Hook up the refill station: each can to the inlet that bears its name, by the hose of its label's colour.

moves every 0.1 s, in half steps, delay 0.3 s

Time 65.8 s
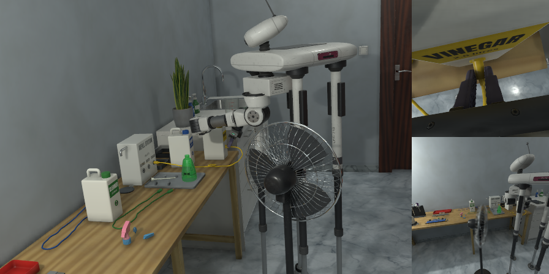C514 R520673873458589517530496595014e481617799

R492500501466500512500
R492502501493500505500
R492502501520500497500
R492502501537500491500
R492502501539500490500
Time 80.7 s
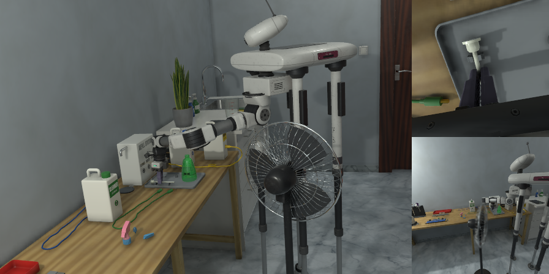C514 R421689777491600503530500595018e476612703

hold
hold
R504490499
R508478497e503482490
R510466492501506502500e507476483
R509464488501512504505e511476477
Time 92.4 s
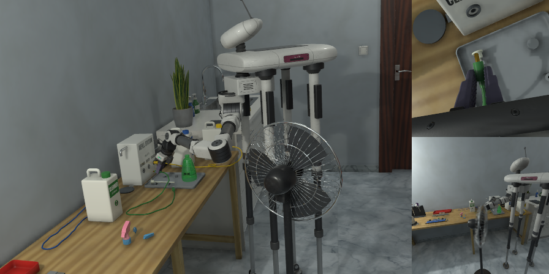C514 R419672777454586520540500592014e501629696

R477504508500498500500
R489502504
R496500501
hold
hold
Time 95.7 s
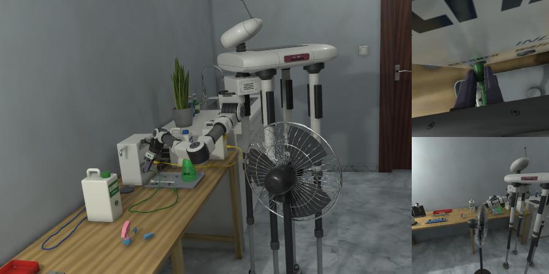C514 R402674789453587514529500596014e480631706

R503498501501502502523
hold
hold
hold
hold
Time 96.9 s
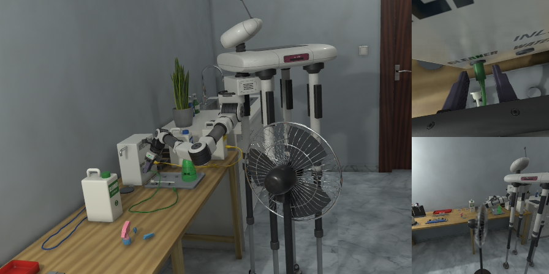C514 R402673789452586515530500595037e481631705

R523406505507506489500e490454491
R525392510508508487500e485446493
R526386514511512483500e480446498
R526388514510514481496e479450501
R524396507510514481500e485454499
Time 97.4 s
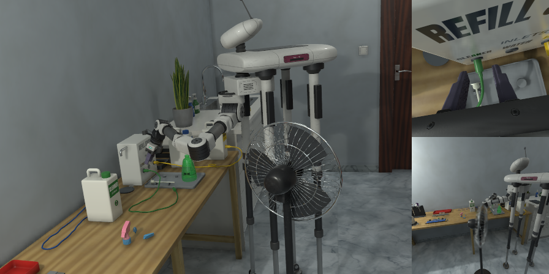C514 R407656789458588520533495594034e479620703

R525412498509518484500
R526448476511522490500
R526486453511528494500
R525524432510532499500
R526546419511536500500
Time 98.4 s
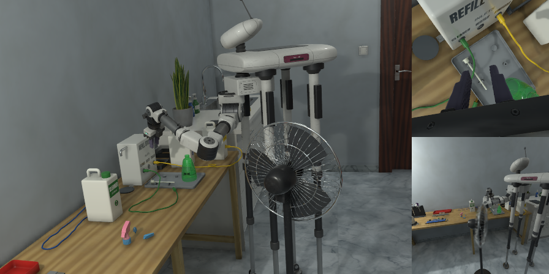C514 R421638772486588546567474569030e497628697

R549588440493530515500
R550590444493530517500e591552517
R548590449495528517500e588546520
R540582463498522513500e571538521
R528570477499516509500
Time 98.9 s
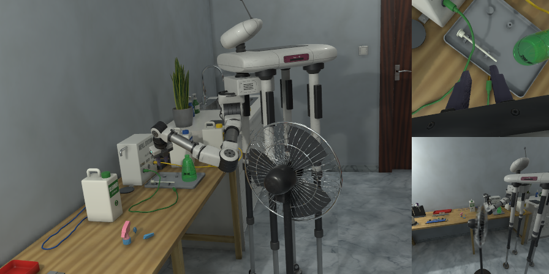C514 R432659754490587549587484547030e520644699

R514550491498510505500
R504530501
R501514502
R500504500500500500500
R500500500
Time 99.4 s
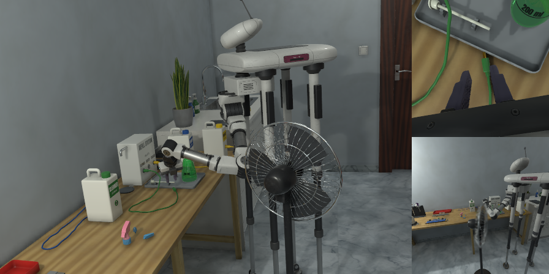C514 R440677748489587549594493533030e532651703

hold
R500502500
R501508504500502500500
R505516507500504500500
R507528513500506500500
R510538516500508500500
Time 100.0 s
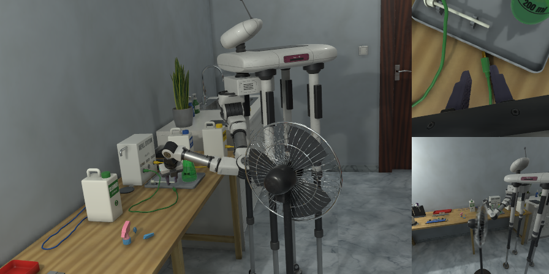C514 R440678748489587549594493533030e532651704

R507542514500506500500
R503538509500504500500
R501526504
R501516502
R501508502
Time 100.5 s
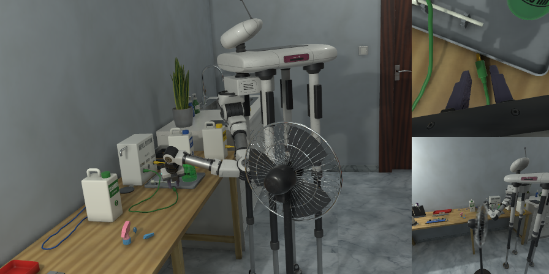C514 R441687751492586550596493528030e533655706

hold
hold
R500500500500500500470
hold
hold
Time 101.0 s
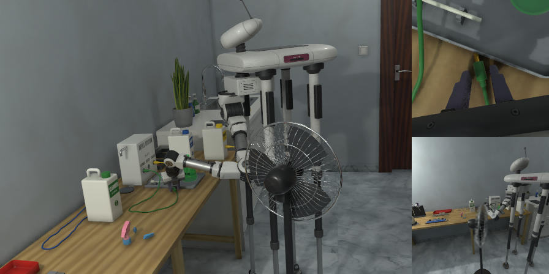C514 R442690752492586550596493528030e534656707

hold
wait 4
R500488500
R497474499
R487462492500496500500
R474458480500490500500
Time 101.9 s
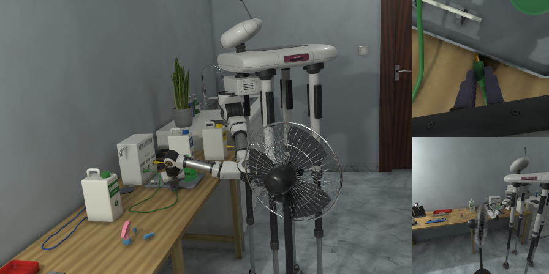C514 R442690752492586550596493528014e534656707

R452470462498482501500
R434484445498474501500e467482486
R422496428498468501500e466484489
R421500415499462503500e469484490
R429496406499460503500
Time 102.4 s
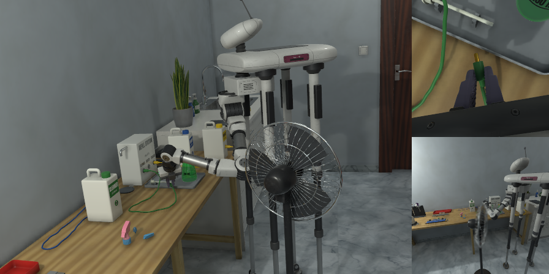C514 R434681746488587548593493536014e527652704

R434488398499460503500
R439482394501460502500
R445482392501460502500
R451482390499460503500e482472485
R458480388497462503500e486470486
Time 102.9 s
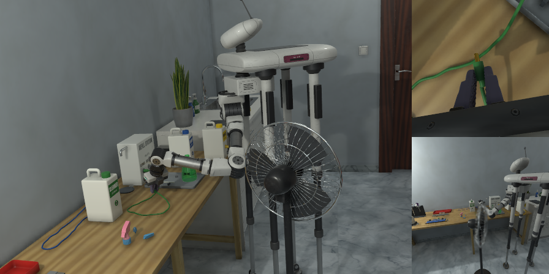C514 R416679723472587541576494565014e520648701

R471480383495462504500e493472486
R480482382495462504500e496476489
R484484389492464503500e494478489
R482486402492466503500e488480491
R476494432494476500500e481482494
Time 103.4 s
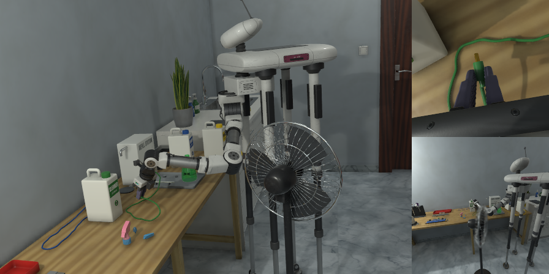C514 R406675697459586530553495585014e516642698

R469500460496484501500e471486497
R468504488e472490499
R477504500
R489504504
R496502501
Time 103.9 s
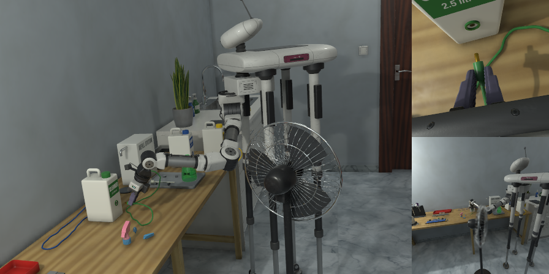C514 R399672675452586515529500596014e511636696

hold
hold
R494500502
R489502504499500498500
R484502503
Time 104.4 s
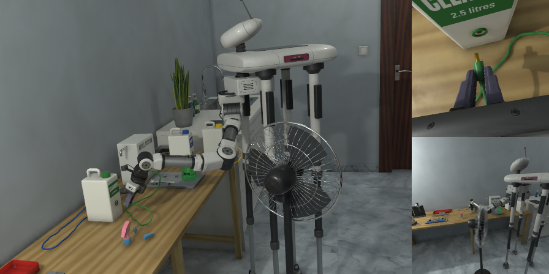C514 R397673676452586514529500596014e509636696

R486502503
R492502501
hold
hold
hold
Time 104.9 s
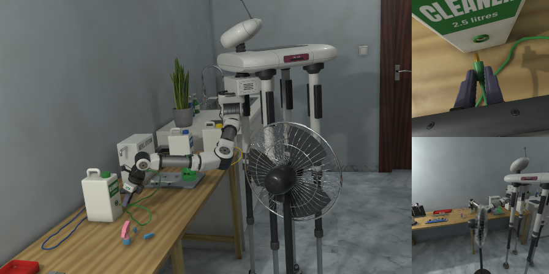C514 R394673676453587514529500596014e506635697

R495496515
R488494527501500502500
R483496525
R483500512
R485500505
R489500504
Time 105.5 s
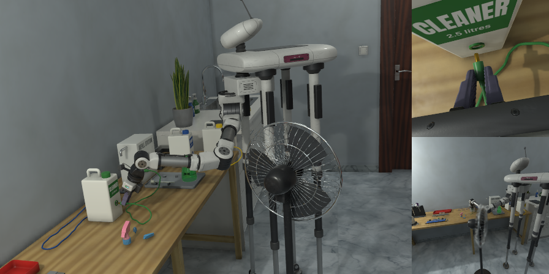C514 R392673680452586514529500596014e506636697

hold
hold
hold
R496500501492500503500
R492500503477500508500
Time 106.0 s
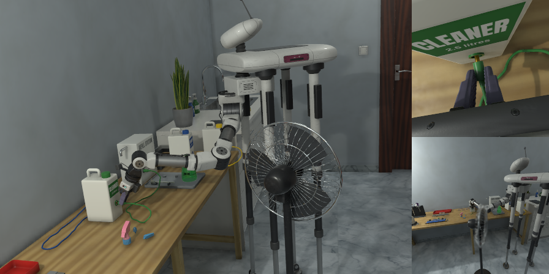C514 R389673681452587514529500596014e504636698

R491500503465500510500
R491500503462502513500
R491500503460502514500
R491500503460502514500
hold
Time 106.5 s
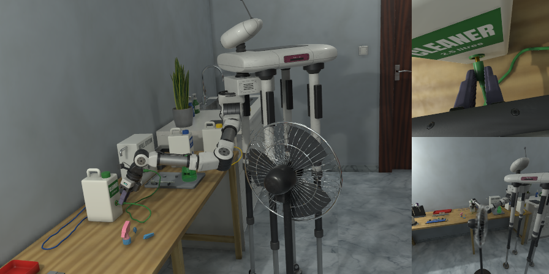C514 R389673681448585496528521594014e508638697

R492500503509502501500
R494500502532502493500
R495500504539500490500
R495500504539500490500
R493500505539500490500
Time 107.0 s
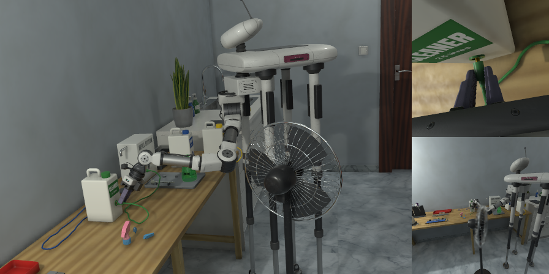C514 R388673681446583491528529592014e509639698

R495500504540500488500
R495500504540500488500
R493500505539500490500
R493500505539498490500
R493500505538498489500
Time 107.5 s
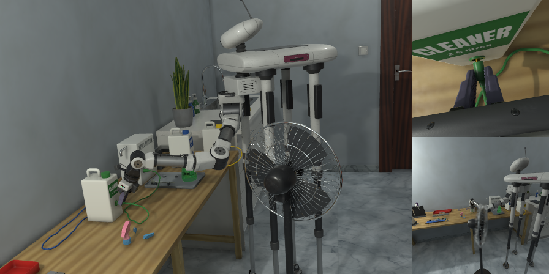C514 R388673681455587521529492595014e499635698

R495500504540500488500
R493500505523500494500
R493500505493500505500
R493500505470500511500
R493500505462500513500
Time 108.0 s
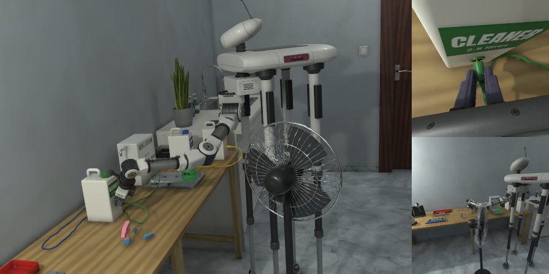C514 R388673681463580547527461588014e486629702

R493500505460500514500
R493500505461502516500
R492500503463502515500
R492500503463502515500
R493500505462502513500
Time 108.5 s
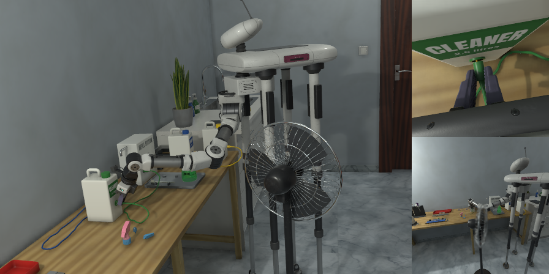C514 R388673681455587520528493596014e499635699

R495500504460502514500
R495500504460502514500
R493500505463502515500
hold
R493500505508502499500
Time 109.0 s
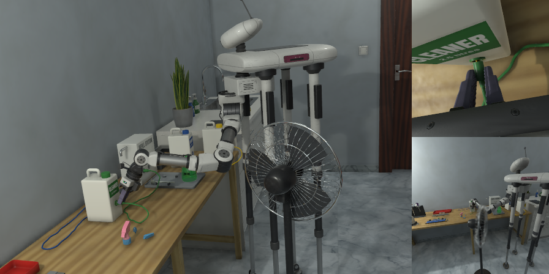C514 R388673681446583490527529592014e508641699

R495500504531502491500
R495500504539502490500
R493500505539500490500
R493500505539500490500
R493500505532500493500
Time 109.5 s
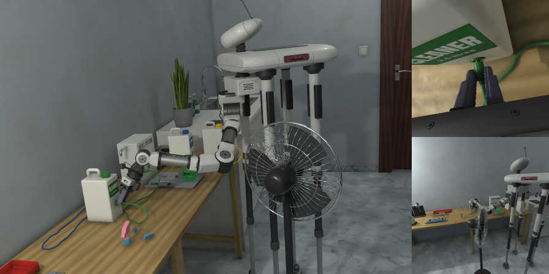C514 R388673681447585497529521593014e506640699

hold
R493500505504500501500
hold
hold
R493500505510500499500
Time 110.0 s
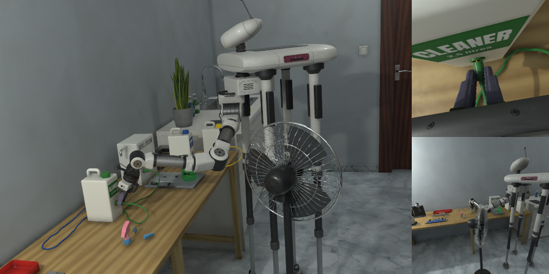C514 R388673681453587514529500596014e501637699

R493500505524500496500
R493500505535500492500
R493500505539500490500
R493500505541500490500
R493500505541498490500
R493500505523498494500
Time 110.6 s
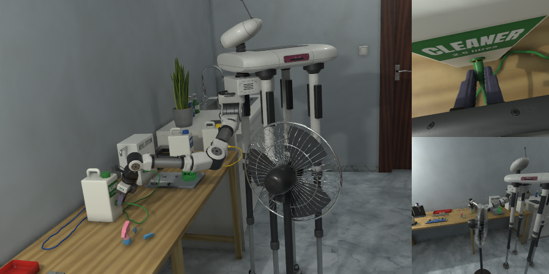C514 R388673681457585530529482594014e493634700

R493500505492500503500
R493500505470500511500
R493500505461500516500
R493500505461500516500
R493500505462502513500
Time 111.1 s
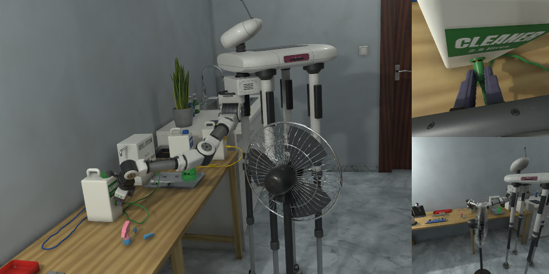C514 R387673681462581544527464589014e487631702

R493500505462502513500
R493500505461502516500
R493500505461502516500
R492500503462502513500
R492500503462502513500
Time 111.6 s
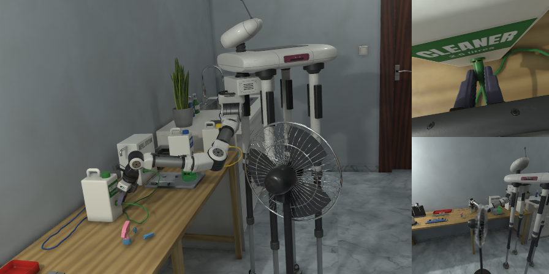C514 R388673681452587511528503596014e502639700

R493500505461502516500
R495500504478502510500
R495500504508504499500
R495500504531504491500
R493500505539500490500
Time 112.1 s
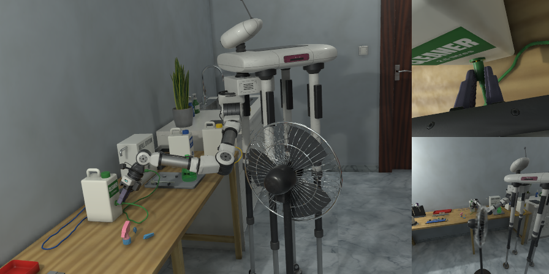C514 R387673681443580482526539589014e509645701

R493500505539498490500
R493500505539500490500
R493500505541500490500
R493500505541500490500
R493500505539500490500
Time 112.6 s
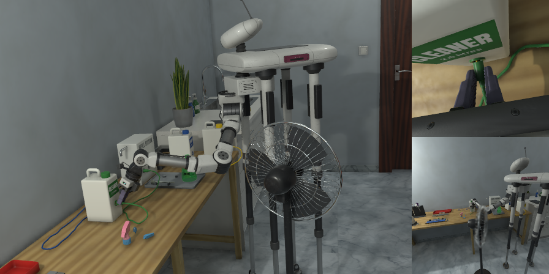C514 R387673681450586505529511595014e502640700

R493500505539500490500
R493500505538498489500
R493500505538498489500
hold
R493500505493500505500
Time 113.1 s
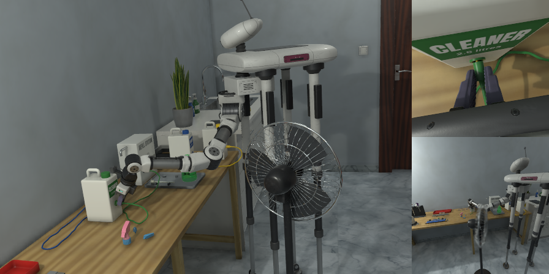C514 R387673681459584536528474592014e490633702

R493500505470500511500
R493500505463500515500
R493500505463502515500
R493500505463502515500
R491500505460502514500
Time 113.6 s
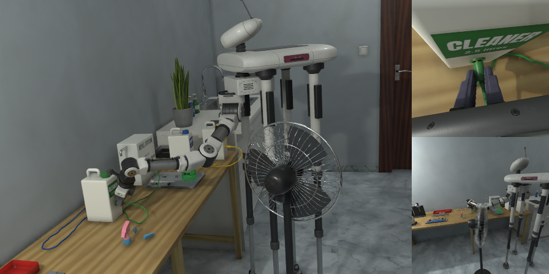C514 R387673681460584535527475593014e492635701

R493500505460502514500
R493500505463502515500
R493500505463502515500
R493500505460502514500
R493500505460502514500
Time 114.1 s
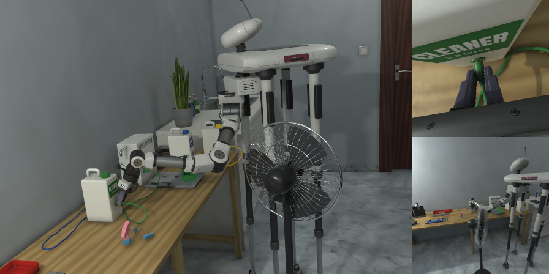C514 R387673681451587505528511595014e503642701

hold
R495500504509504501500
R495500504532502493500
R493500505541500490500
R493500505540500488500
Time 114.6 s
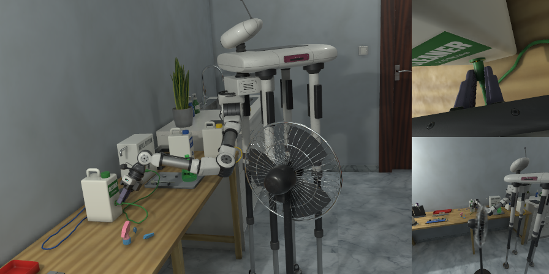C514 R387673681443580482526538589014e508646702

R493500505539500490500
R493500505530500494500
R493500505516500498500
hold
hold
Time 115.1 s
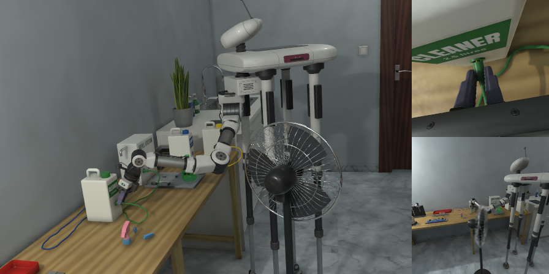C514 R387673681452587511529504596014e499641701

R493500505504500501500
R493500505516500497500
R493500505532500493500
R493500505539500490500
R493500505539500490500
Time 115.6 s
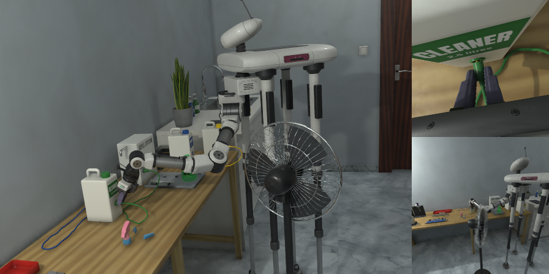C514 R387673681453587515529499596014e499640701

R493500505539500490500
R494500506535498490500
R494500506508498499500
R493500505479500507500
R493500505464502513500
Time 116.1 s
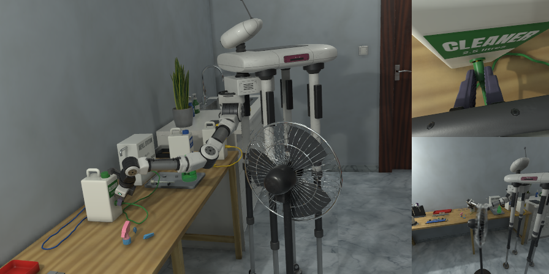C514 R387673681462581544527464589014e485632703

R493500505462502513500
R491502505463502515500
R493502505463502515500
R493500505461502516500
R493500505460502514500
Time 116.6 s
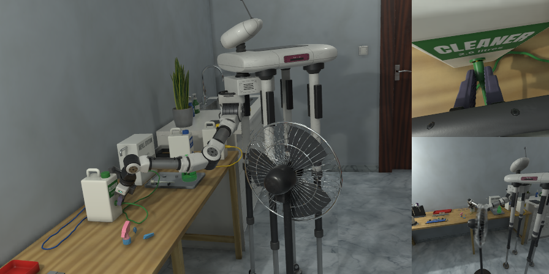C514 R387673681458586529528482594014e493637702

R493500505460502514500
R493500505463502515500
R493500505463502515500
R493500505466502512500
R493500505493502505500
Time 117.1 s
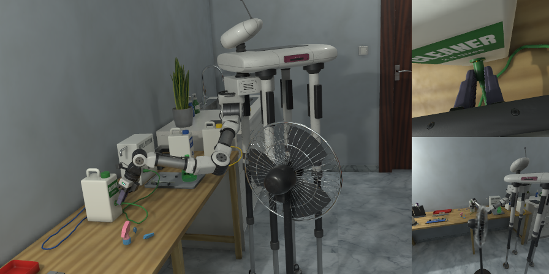C514 R387673681448585496528522594014e504646703

R493500505522502496500
R495500504537502491500
R495500504539502490500
R493500505539500490500
R493500505539500490500
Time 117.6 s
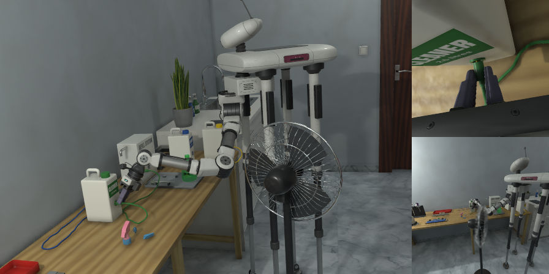C514 R387673681446583491528528592014e504646703

R493500505538500489500
R493500505541500490500
R494500506541498490500
R494500506539498490500
R493500505538500489500
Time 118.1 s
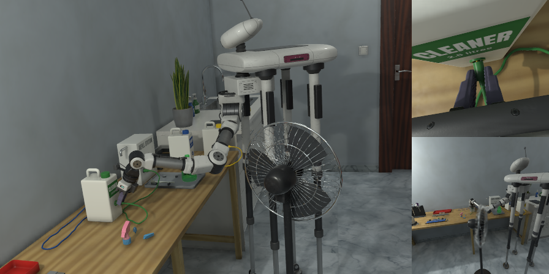C514 R387673681455587521529493595014e495639702

R493500505535500490500
R492500507510500499500
R491500505480500509500
R493502505465500515500
R493502505460500514500
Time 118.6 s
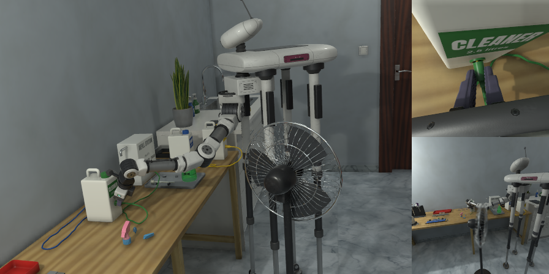C514 R387673681463580547526460588014e484632704

R493500505462500513500
R493500505462502513500
R493502505461502516500
R493502505461502516500
R493500505462502513500
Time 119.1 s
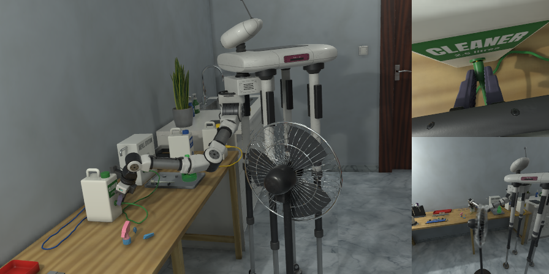C514 R387673681455587520528492596014e496641703

R493500505462502513500
R493500505460502514500
R493500505467504514500
R493500505493504505500
R495500504521502495500
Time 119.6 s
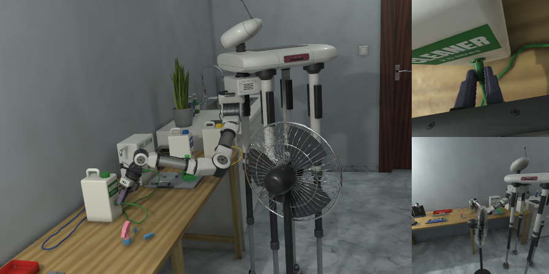C514 R387673681447584493527525593014e503647704

R495500504537502491500
R493500505539500490500
R493500505539500490500
R493500505537500491500
R493500505524500496500
